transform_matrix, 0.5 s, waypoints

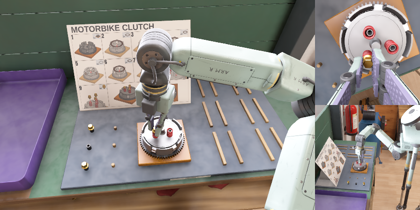R 596 150 118, 0 1 -100, -45 -89 -1, 13. Camera 225 178 590, 69 -7 -72, -10 -100 0
matrix: 0.891 -0.454 0.000 0.596 -0.454 -0.891 0.007 0.150 -0.003 -0.007 -1.000 0.118; gripper: 0.013

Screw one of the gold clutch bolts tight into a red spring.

matrix: 0.085 -0.996 0.001 0.596 -0.996 -0.085 0.003 0.148 -0.002 -0.001 -1.000 0.118; gripper: 0.009
